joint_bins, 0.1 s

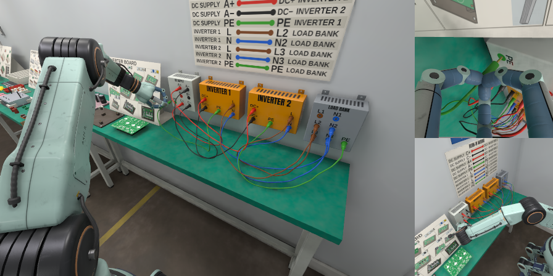R joints -46 46 62 -59 65 129, 581 365 127, 61 -36 -70, 32 -70 64, 0, tips 0 -10 133, 5 2 130, -8 6 134. Torso joints 189. Camera -2 -275 519, 66 47 -58, 55 -84 -6

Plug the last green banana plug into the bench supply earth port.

129 129 125 131 129 126 0 128 128 128 128 128 128 128 128 128 128
